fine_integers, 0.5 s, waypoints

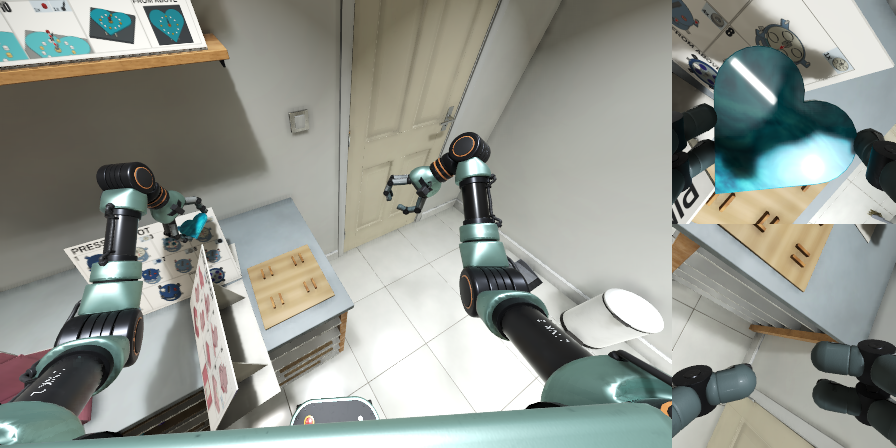R 624 -202 1155, 12 60 -79, 44 68 58, 28, tips 0 -23 130, 12 22 131, -12 23 131. L 621 413 1101, 31 -4 -95, 87 -40 30, 79, tips 0 50 146, 12 -46 147, -12 -46 146. Base. Head -3 48. Camera 134 -3 1620, 67 -3 -75, -5 -100 0
62414,-20152,115502,-7266,-28556,-10027,2849,0,-2331,12979,1151,2192,13100,-1152,2264,13086,62056,41274,110138,24440,15853,3487,7909,0,4993,14562,1152,-4640,14664,-1151,-4612,14646,0,0,0,-514,8386

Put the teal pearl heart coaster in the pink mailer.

62421,-20120,115507,-7274,-28563,-10008,2799,0,-2289,12979,1151,2179,13090,-1152,2271,13077,44924,50567,102689,24785,17470,-685,6455,0,3715,14548,1152,-3664,14620,-1152,-3536,14613,18,0,-3,-505,8385
